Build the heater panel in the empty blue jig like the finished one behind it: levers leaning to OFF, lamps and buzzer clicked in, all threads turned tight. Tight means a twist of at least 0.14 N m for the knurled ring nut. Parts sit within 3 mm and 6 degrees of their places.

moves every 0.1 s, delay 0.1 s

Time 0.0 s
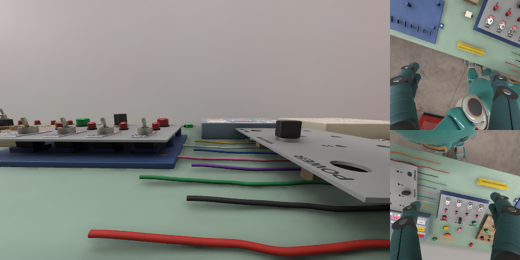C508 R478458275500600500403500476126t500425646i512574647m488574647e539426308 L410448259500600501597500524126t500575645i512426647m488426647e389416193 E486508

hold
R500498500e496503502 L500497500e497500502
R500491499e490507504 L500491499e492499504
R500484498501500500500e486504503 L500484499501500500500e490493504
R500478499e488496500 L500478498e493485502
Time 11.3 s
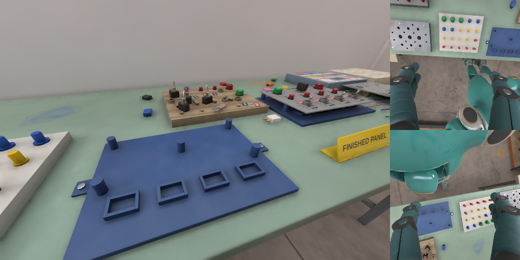C533 R472457251486587453403478488126t500425646i512574647m488574647e543438305 L407449252500600501595500530126t500575645i512426647m488426647e394410181 E482533

R498482474474510501500e516507505
R497479476471512500500e518508505
R496474480470514499500e519509506
R495469484468515497500e520509505
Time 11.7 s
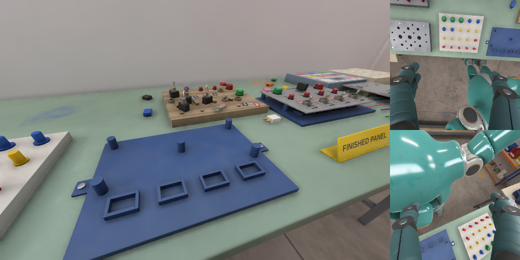C533 R473446237475562426404477514126t500425646i512574647m488574647e552438305 L409446250500600501595500530126t500575645i512426647m488426647e397407178 E482533

R493467491467516495500e520510505
R489464498465518494500e521509503
R486465508464520492500e521510503
R483466518463521490500e521509502
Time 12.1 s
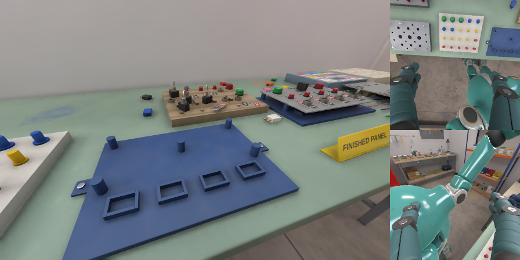C533 R468429234456523413411501545126t500425646i512574647m488574647e561441307 L409446250500600501595500530126t500575645i512426647m488426647e397407178 E482533

R480470530462522488500e520511502
R478474541461524487500e520509501
R477482552459525485500e520509500
R477491562459525484500e518508500
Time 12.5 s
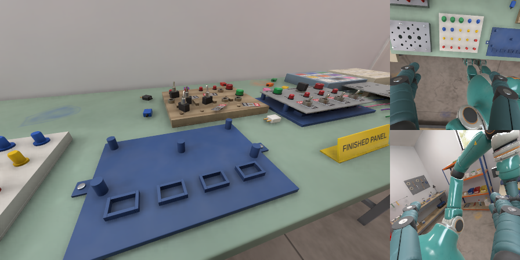C533 R456419251429487431435549558126t500425646i512574647m488574647e568448309 L407449252500600501595500530126t500575645i512426647m488426647e394410181 E482533

R479501570458526483500e517506499
R483514578457528482500
R489525580458528481500
R497536580458528481500
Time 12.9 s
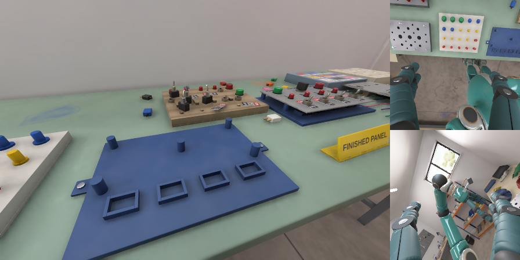C533 R449419282405480477474592530126t500425646i512574647m488574647e577447306 L409446250500600501595500530126t500575645i512426647m488426647e397407178 E482533

R506547578458529482500e513506498
R514555573458529482500e511509499
R522561567459529482500e509505498
R530563561460531483500e508502498
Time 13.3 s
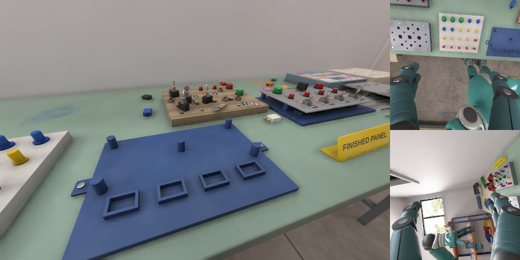C533 R453441316403509524502596471126t500425646i512574647m488574647e583450306 L409446250500600501595500530126t500575645i512426647m488426647e397407178 E482533

R537563554461532484500e506501498
R541560545462532485500e502500499
R544554539463533486500
R546549535464535488500
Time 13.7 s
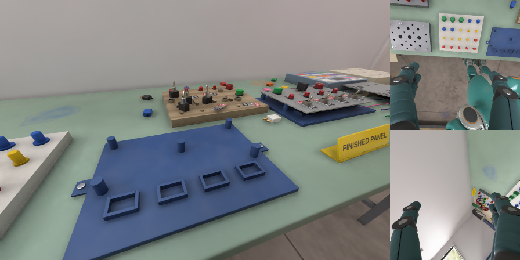C533 R470470339429552547495562422126t500425646i512574647m488574647e585451305 L409446250500600501595500530126t500575645i512426647m488426647e397407178 E482533

R544539529467535490500
R542531523469536491500
R538522517473534493500
R534516513476532494500
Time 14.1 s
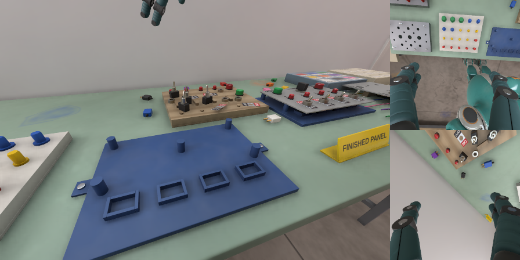C533 R489489353463583541455523414126t500425646i512574647m488574647e580452307 L407449252500600501595500530126t500575645i512426647m488426647e394410180 E482533

R529511508479529494500
R525508504482526494500
R522505501485523495500
R519503499486521495500e491495501
